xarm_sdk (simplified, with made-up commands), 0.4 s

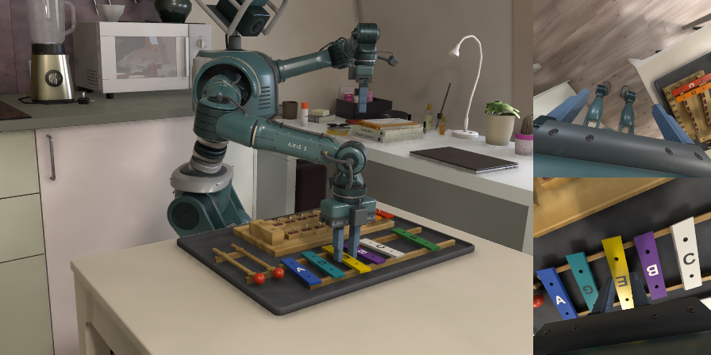R 386 -584 876, 0 0 -100, 80 59 0, 26. L 417 2 1113, 0 0 -100, 0 -100 0, 110. Base. Camera 369 -1697 1334, -13 96 -26, 99 14 2
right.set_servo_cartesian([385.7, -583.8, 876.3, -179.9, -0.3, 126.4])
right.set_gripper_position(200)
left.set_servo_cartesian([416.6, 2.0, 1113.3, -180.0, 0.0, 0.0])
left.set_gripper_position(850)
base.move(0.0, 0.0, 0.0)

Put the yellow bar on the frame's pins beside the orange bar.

right.set_servo_cartesian([385.5, -583.3, 889.8, -179.9, -0.2, 126.4])
right.set_gripper_position(139)
base.move(-0.1, 0.1, 0.0)
